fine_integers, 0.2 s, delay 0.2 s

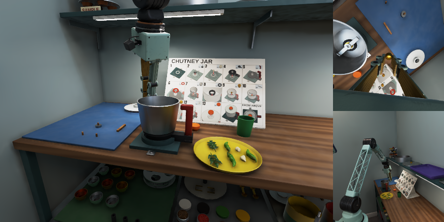R 840 -293 117, 22 -18 -96, 89 -37 27, 24. Camera 416 180 266, 55 -78 -30, -81 -58 1
84014,-29268,11662,23903,15786,1189,2432

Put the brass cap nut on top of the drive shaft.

80844,-25612,17300,21135,18959,-429,1606
